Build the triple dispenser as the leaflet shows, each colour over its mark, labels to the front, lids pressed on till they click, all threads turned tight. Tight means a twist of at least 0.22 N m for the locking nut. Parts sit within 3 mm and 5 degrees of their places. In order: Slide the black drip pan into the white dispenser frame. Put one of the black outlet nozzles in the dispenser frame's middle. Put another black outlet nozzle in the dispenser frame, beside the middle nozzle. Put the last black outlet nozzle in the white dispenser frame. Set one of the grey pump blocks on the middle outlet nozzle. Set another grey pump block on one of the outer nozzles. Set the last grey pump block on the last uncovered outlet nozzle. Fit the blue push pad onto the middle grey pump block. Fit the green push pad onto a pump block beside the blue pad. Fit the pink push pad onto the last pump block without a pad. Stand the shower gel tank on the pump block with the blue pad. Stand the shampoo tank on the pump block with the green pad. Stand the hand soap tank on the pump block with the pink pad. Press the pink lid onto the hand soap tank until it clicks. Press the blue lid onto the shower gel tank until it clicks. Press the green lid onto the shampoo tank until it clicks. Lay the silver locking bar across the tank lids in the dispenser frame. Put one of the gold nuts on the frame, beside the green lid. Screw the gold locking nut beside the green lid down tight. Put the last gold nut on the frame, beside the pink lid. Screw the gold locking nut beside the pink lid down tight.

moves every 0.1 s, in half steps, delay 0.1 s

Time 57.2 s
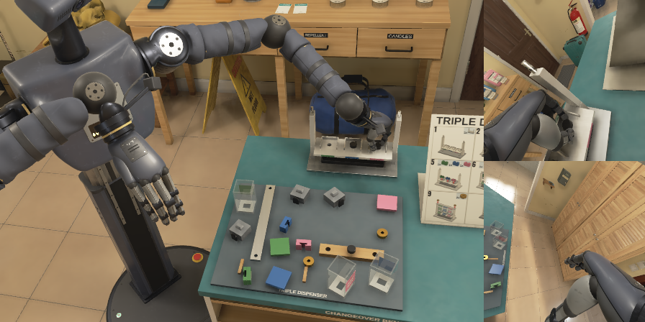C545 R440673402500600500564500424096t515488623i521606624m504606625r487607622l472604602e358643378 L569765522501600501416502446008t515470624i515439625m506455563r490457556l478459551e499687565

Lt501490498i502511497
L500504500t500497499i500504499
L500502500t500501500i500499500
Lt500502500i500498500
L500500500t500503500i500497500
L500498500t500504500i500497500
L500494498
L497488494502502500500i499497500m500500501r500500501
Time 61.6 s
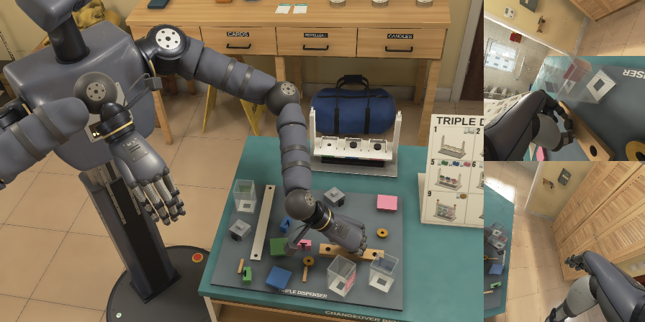C545 R440673402500600500564500424096t515488623i521606624m504606625r487607622l472604602e357642378 L537774436524591535418500557012t515472625i515435626m507456574r490460566l479461559e501706511

Lt500496499i500506499
Lt501491497i502510497m500500497r500500498l500500498
Lt501487496i502514495r500500497
Lm500500497l501500497
L500496500t501487496m500500497r500500497
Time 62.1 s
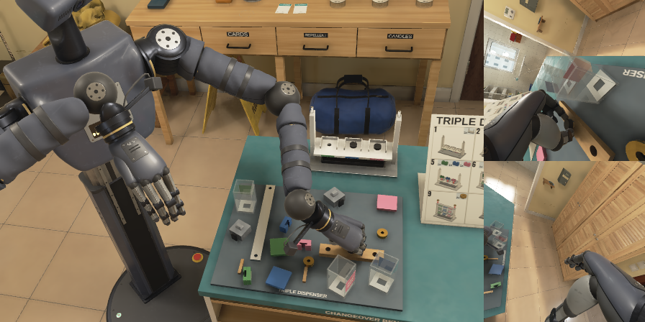C545 R440673402500600500564500424096t515488623i521606624m504606625r487607622l472604602e357642378 L537774436524591535418500557008t515470624i515438625m507456572r490460564l479461557e501706511

L500490500t501486496m500500497r500500497l501499498
L500478500m500500497l500500498
L500470500m500500497r500500497l500500498
L500466500
L500466500m500500497r500499497l500499498
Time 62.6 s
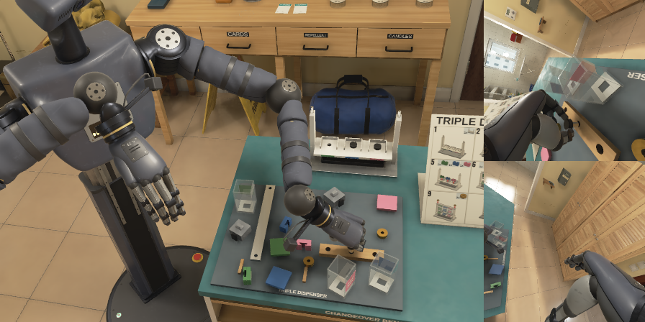C545 R440673402500600500564500424096t515488623i521606624m504606625r487607622l472604602e357642378 L537769436524591535418500557008t515470624i515438625m507456567r490460560l479460554e501705512

L500472500
L498482502m500500497r500499498l500499498
L498492500502500500500
L500498500m500499498r500499498l500499499
hold
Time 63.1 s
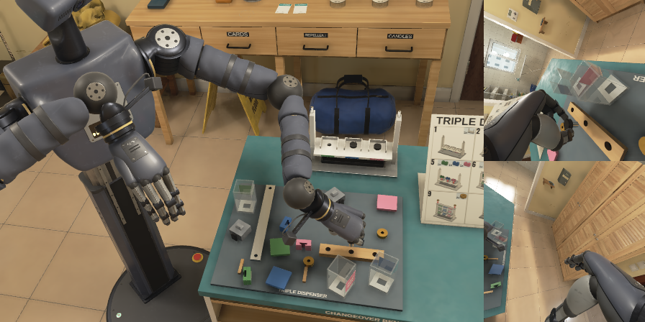C545 R440673402500600500564500424096t515488623i521606624m504606625r487607622l472604602e357642378 L537764436524591535418500557008t515470624i515438625m507456564r490459557l479459552e503703513

hold
L501496508500498500500r499499499
L500490518500496500500
L497482536500492500500
L493476555500488500500
L493474579500480500500e513482561
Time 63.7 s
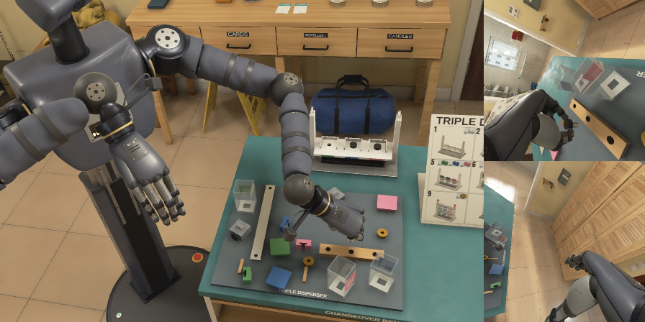C545 R440673402500600500564500424096t515488623i521606624m504606625r487607622l472604602e357642378 L537762440523590536416500554008t515470624i515438625m507455563r490457556l478458551e503702516

L493476599500474500500e512478569
L496480611500466500500
L496486617500458500500
L496492619500452500500
L496498621500450500500
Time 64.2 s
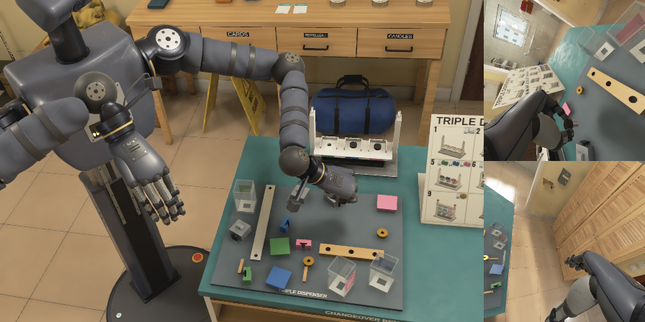C545 R440673402500600500565500424096t515488623i521606624m504606625r487607622l472604602e357643378 L535756466514591540405501530008t515470624i515438625m507455563r490457556l478458551e506698534

L498500621500448502500
L499502623502448502500
L501502622502448500500
L500504620500450500500e487464563
L500506616500452500500
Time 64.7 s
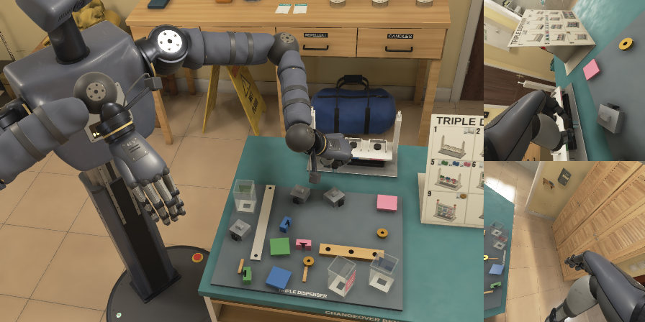C545 R440673402500600500564500424096t515488623i521606624m504606625r487607622l472604602e357643378 L534756499494591541401501484008t515470624i515438625m507455563r490457556l478458551e503693553

L502508610502456500500
L502510594502464500500
L504510572500472500500
L502510548500482500500t503486496
L500506526500490500500
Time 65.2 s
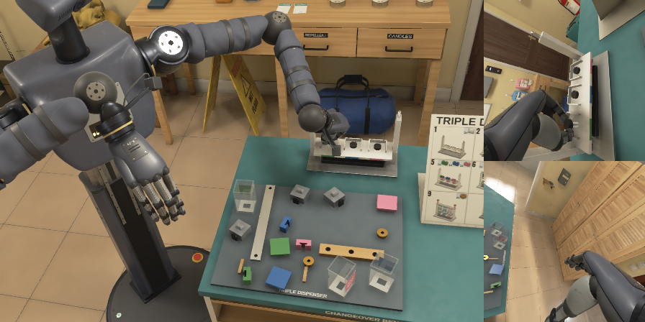C545 R440673402500600500565500424096t515488623i521606624m504606625r487607622l472604602e357643378 L534758525480591536414502449008t515470624i515438625m507455563r490457556l478458551e499684566

L499504510
L500500502
hold
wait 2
L500500500
L500500500502500502500
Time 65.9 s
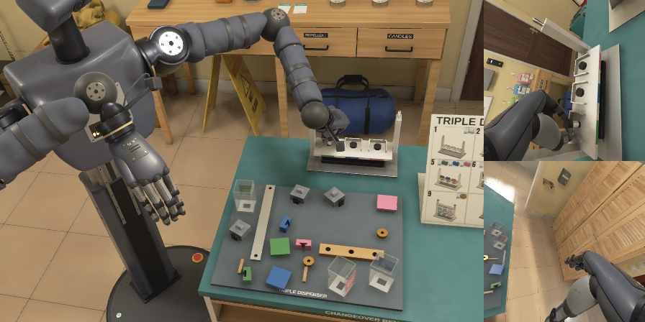C545 R440673402500600500564500424096t515488623i521606624m504606625r487607622l472604602e357643378 L534759529479591536416502446008t516470624i515438625m507455563r490457556l478458551e499683568

L500502500502500504500
L500506500
L498508500500500502500
L498510500
L500510500t501486496
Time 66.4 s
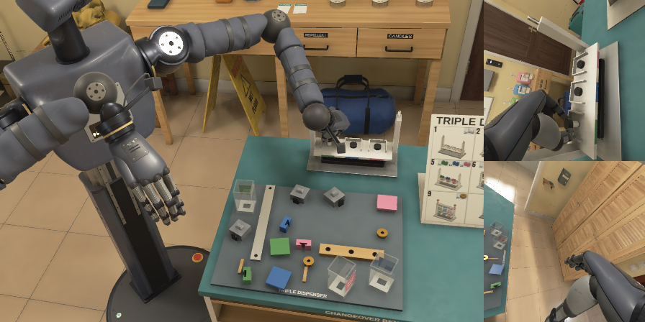C545 R440673402500600500565500424096t515488623i521606624m504606625r487607622l472604602e358643378 L534761529477590537416500446008t516470624i515438625m507455563r490457556l478458551e499684567

L500510500
L500508500
L500508500
L500510500
L500510500
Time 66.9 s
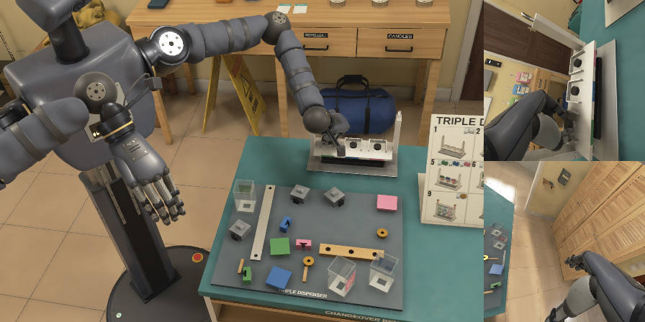C545 R440673402500600500564500424096t515488623i521606624m504606625r487607622l472604602e358643378 L534763529477590537416500446008t516470624i515438625m507455563r490457556l478458551e499685567

L500510500
L498510500
L498508500
L498506500
hold
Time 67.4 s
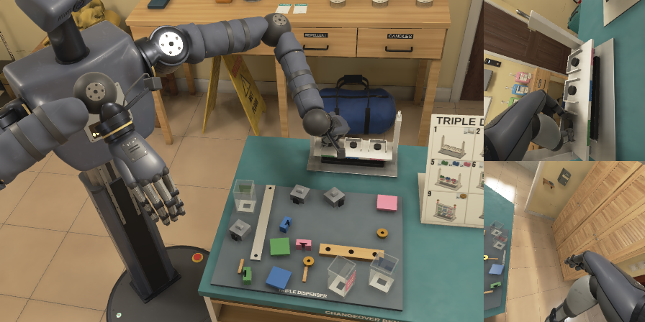C545 R440673402500600500564500424096t515488623i521606624m504606625r487607622l472604602e357643378 L534765529477590537416501446008t515469624i515438625m507455563r490457556l478458551e499686566

hold
Lt501491497i501510497
L500504500t500497499i500503499
L500502500t500501500i500499500
Lt500502500i500497500
L500500500t501503500i500496500
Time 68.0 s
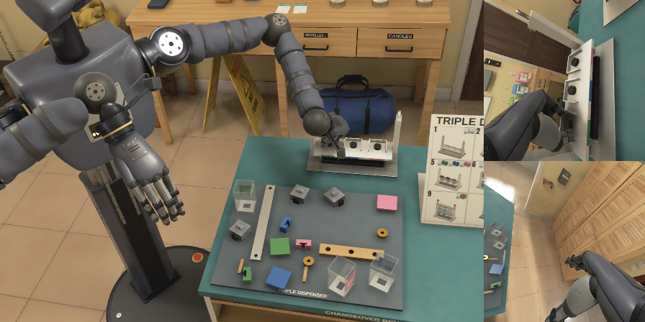C545 R440673402500600500564500424096t515488623i521606624m504606625r487607622l472604602e357643378 L534765529477590537416501446010t514471624i515437625m507455563r490457556l478458551e499686566

L498498500
L498494500i500497500
L498488496498502500500t500501500m500500501r500500501
L489488485496510498500m500501505r500503503l500502504
L480490474494520495500i500499500m500502507r500502506l500501503
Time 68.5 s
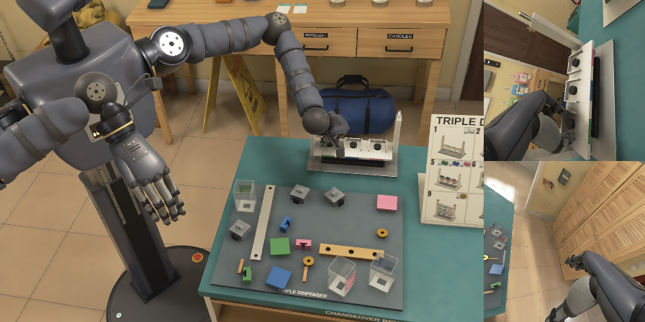C545 R440673402500600500564500424096t515488623i521606624m504606625r487607622l472604602e357643378 L534764528477591536415500447015t515474624i515433625m507455563r490458556l478458551e499686566

L468494459489534493500t500501500m499502508r500501504l501502506
L459496445483544493500t500506500i500495500m499500506r500500502l501501504
L450502434480552496500t500514500i500487500r500499504l501501504
L446506430476558496500
L446506428474560498500m500500502l500500502
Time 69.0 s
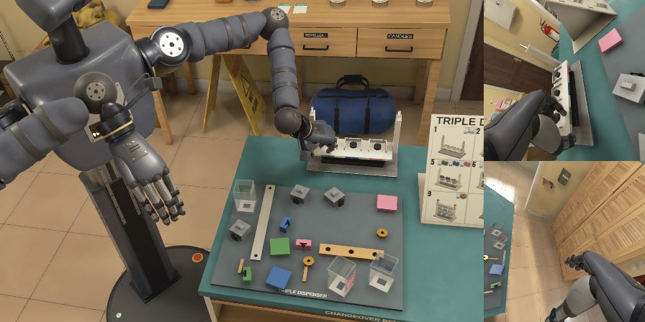C545 R440673402500600500564500424096t515488623i521606624m504606625r487607622l472604602e358643378 L524763514495596528402500482027t515482624i515424625m506456573r490459563l479461558e498683569

L448506428474560500500r500500502
L454508432476560504500
L456512438478556506500
L465514447480546506500r500501501
L472514460484536505500
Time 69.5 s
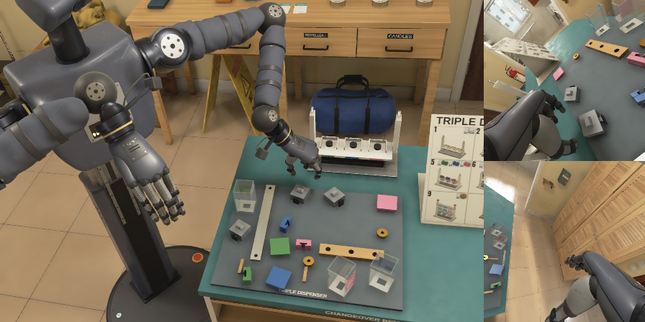C545 R440673402500600500564500424096t515488623i521606624m504606625r487607622l472604602e358643378 L512766495502600508406500535035t515488624i515419625m506457574r490459565l478461560e496681573

L484512473488524505500
L493508485494514503500
L497504494
hold
hold
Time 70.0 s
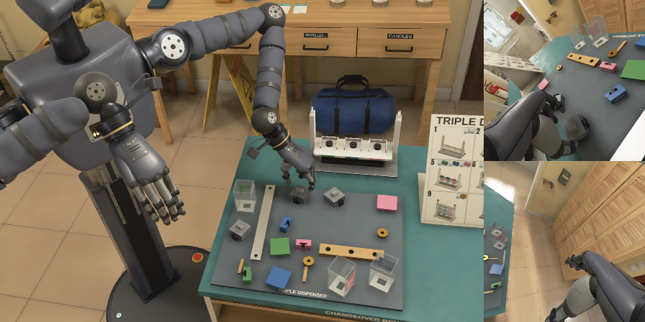C545 R440673402500600500564500424096t515488623i521606624m504606625r487607622l472604602e358643378 L508768490500600501413500550035t515488624i515419625m506457574r490460566l478461560e496681573

L500506500498500500500
L500514500
L500526502498502502500
L502532502
L500528500
L500520500
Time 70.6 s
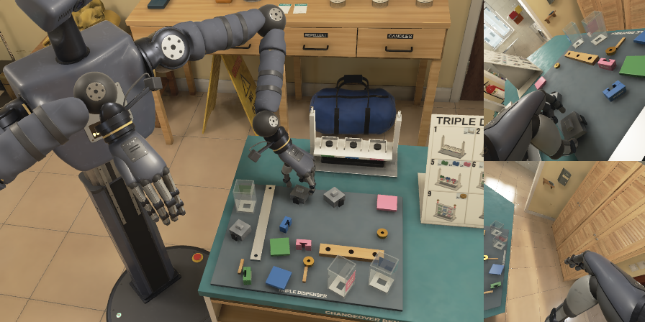C545 R440673402500600500564500424096t515488623i521606624m504606625r487607622l472604602e357643378 L508773490499600500414500551035t515488624i515419625m506457574r490460566l478461560e496683572

L500510500
hold
hold
Lt500495500i500504500
Li500505500
Lt500495500
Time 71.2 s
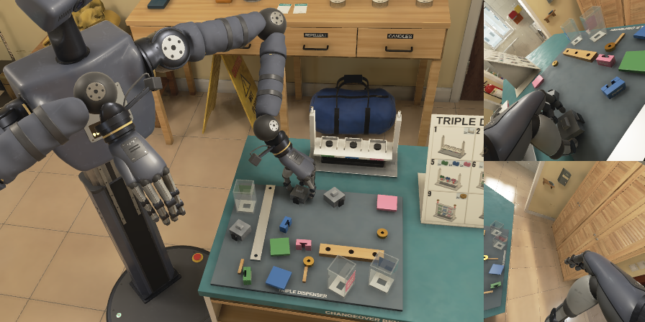C545 R440673402500600500564500424096t515488623i521606624m504606625r487607622l472604602e357643378 L508776490499600500414500551034t515487624i515420625m506457574r490460566l478461560e496685572

Lt500496500i500505500
Lt500496500
Li500504500
hold
Lt501488498i501513498m500500497r500499498l501500498
Lt502478495i503522495r500500497
Lt502475494i503524493m500500497l501500497
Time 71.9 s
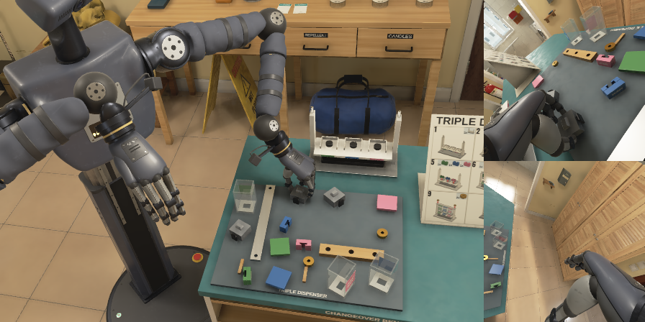C545 R440673402500600500564500424096t515488623i521606624m504606625r487607622l472604602e357643378 L508776490499600500414500551025t515481624i515426625m506457574r490460566l478461559e496685572

Lt502474494i503525493m500500497r500500497
L498494500m500500497r500500497l501500497
L500488500t502474493m500500497
L500478500m500500497r500500497l500499498
L500472500m500500497l500500498
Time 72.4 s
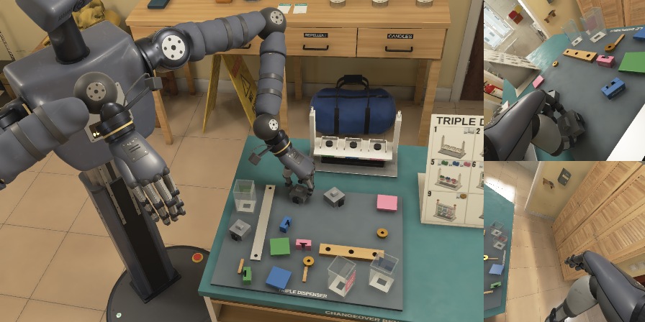C545 R440673402500600500564500424096t515488623i521606624m504606625r487607622l472604602e358643378 L508774490499600500414500551023t515480624i516427625m506457569r490460561l479461555e496684572

L500466500t502476494i503524493m500500497r500499497l500500498
L500466500t502477494m500500497r500499497l500499498
L498474500t502478495i502522494l500499498
L500482500m500499498r500499498
Lt502479495r500499499l500499499
